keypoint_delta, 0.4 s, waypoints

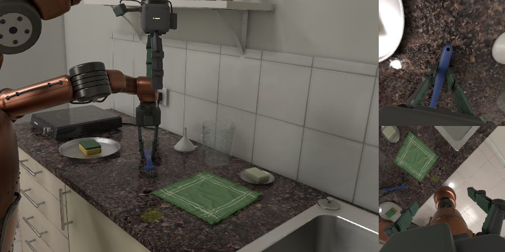R -80 170 900, 0 100 0, 18 0 -98, 138. L -144 542 1386, 0 100 0, 99 0 14, 29. Camera 566, 1 29 96, 100 -4 0

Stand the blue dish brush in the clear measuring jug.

R500500500 L500500500471499496529499504
